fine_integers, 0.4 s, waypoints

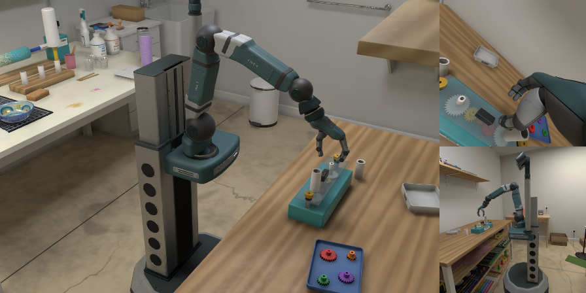R 559 -18 190, 1 1 -100, 100 -8 1, 46, tips 15 16 124, 24 77 125, 6 77 125. Base. Camera 861 -1313 925, -42 77 -48, 88 48 0
55949,-1818,19014,23056,21338,163,4606,1472,1622,12395,2415,7741,12520,642,7715,12512,0,0,0

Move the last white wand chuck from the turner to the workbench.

54117,-9001,20844,24446,19796,-32,4626,1476,1592,12397,2413,7758,12521,639,7724,12510,0,0,-7
